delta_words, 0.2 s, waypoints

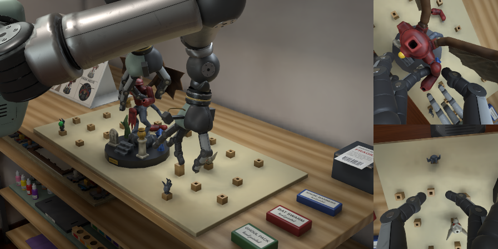R 5 552 1084, -14 98 -12, -67 0 75, 34, tips 0 -26 144, 23 102 129, 0 25 147, -23 102 129. L -95 439 1248, 10 93 34, 98 -15 12, 18, tips 0 19 145, 23 -78 145, 0 -16 146, -23 -77 145. Base. Camera 638, 0 39 92, 100 0 0

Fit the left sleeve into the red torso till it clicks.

R right 0 tipaway 0 open 1t500500500i500500500m500500500r500499500 L up 7 near 2 tipaway 0 open 3t500501500i500480488m500498500r500483491 B500499500
